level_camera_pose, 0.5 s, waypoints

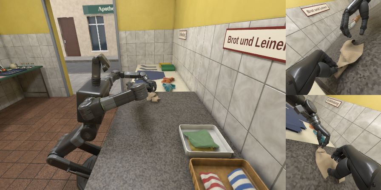R 21 531 1232, 35 88 32, 66 -47 58, 36, tips 15 22 124, 21 72 125, 4 72 125, -12 73 122, -27 75 109. L 93 570 1373, 30 88 -36, -56 47 68, 0, tips 15 -41 125, 22 -51 126, 2 -47 125, -12 -47 122, -28 -48 109. Base. Camera 604, -1 41 91, 100 3 0
R505633558535588532566453558036t500500500i500500500m500500500r500500500l500500500 L523643593530588464444547568000t500500500i500500500m500500500r500500500l500500500 B500500500

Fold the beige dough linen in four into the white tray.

Lt505464480i496522489m503509494l500499500
